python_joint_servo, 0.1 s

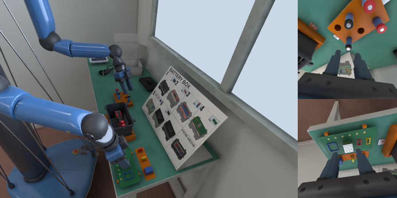R joints 14 -3 88 12 -67 -35, 480 -273 69, 35 11 -93, -31 95 0, 44. L joints -4 -4 96 12 -72 -32, 479 146 105, 32 -22 -92, 55 83 0, 36. Torso joints 789. Base. Camera 505 -624 621, 10 80 -60, 99 -6 8
right.servo_j([0.252, -0.053, 1.541, 0.218, -1.169, -0.616])
right.gripper.move(0.044)
left.servo_j([-0.067, -0.076, 1.674, 0.206, -1.254, -0.550])
left.gripper.move(0.036)
torso.move(0.789)
base.move(0.000, 0.000, 0.000)

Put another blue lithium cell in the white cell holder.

left.servo_j([-0.068, -0.075, 1.670, 0.203, -1.248, -0.551])
